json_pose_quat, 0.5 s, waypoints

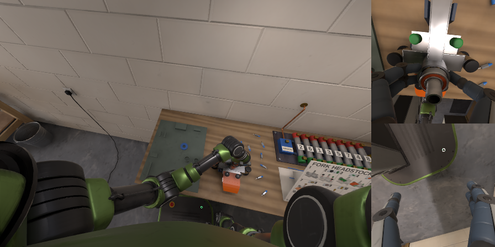R 32 -207 537, 8 -3 -100, 95 -29 9, 126, tips 0 -75 146, 12 74 147, -12 74 147. L 358 -252 919, -1 1 -100, -12 -99 -1, 43, tips 0 32 130, 12 -28 130, -12 -27 130. Base. Camera 101 3 1726, 53 5 -84, 8 -100 0
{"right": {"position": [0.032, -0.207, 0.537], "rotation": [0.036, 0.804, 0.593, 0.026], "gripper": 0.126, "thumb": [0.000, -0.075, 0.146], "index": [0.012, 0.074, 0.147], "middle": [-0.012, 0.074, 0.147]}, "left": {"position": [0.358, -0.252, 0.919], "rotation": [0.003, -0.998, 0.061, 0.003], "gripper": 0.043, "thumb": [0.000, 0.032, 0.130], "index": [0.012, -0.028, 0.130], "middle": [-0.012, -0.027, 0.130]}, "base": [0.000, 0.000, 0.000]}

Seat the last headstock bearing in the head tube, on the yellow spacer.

{"right": {"rotation": [0.035, 0.804, 0.593, 0.027]}, "left": {"position": [0.358, -0.252, 0.924], "rotation": [0.002, -0.998, 0.060, 0.003], "gripper": 0.028, "thumb": [0.000, 0.019, 0.124], "index": [0.012, -0.018, 0.127], "middle": [-0.012, -0.018, 0.126]}}
